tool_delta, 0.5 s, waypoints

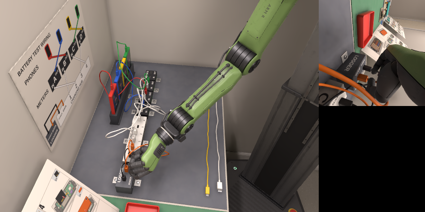R -98 746 442, -87 49 4, -4 0 -100, 4, tips 18 33 107, 18 60 108, 6 43 74, -10 41 66. Base. Camera 824, 0 73 69, 100 0 0

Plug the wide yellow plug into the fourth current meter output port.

R506512486497501502510t499494500i499507499m500500499r500500500 B500500500
